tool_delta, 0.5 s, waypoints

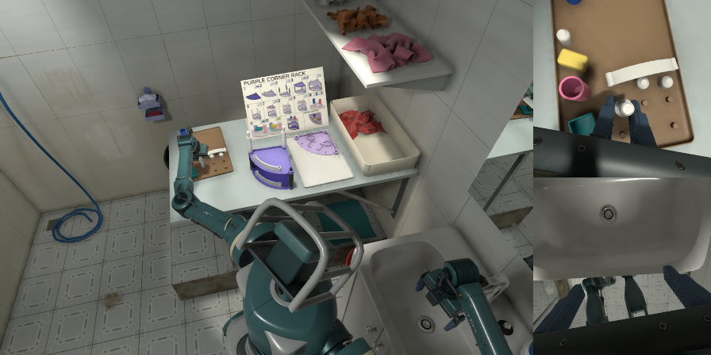R 417 983 375, 0 100 0, 36 0 -93, 110. L -375 1091 1147, 3 86 50, 100 0 -6, 19. Base. Camera 1165, -4 74 67, 100 6 0

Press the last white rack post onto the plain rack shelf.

R500500500500501500500 L520535443494500509481 B500500500
